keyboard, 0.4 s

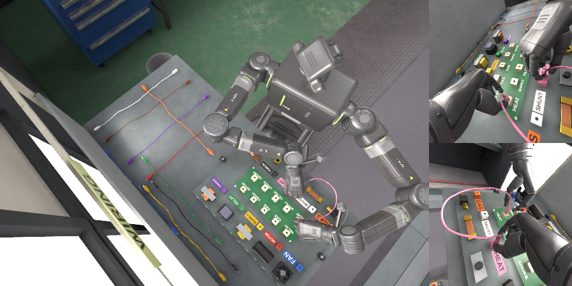R 340 1095 176, 21 98 0, 1 0 -100, 9, tips 16 30 124, 15 64 125, 7 44 74, -10 41 65, -21 38 58. L 341 1087 49, 2 97 25, 100 -1 -5, 9, tips 15 -30 124, 15 -64 126, 7 -43 73, -10 -41 65, -22 -40 58. Base. Camera 1169, -1 94 33, 100 1 0

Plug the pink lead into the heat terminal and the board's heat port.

R> r2 j2 ring 0 0 1 little 0 1 1 L> r2 s1 k3 middle 0 0 1 little 1 1 1
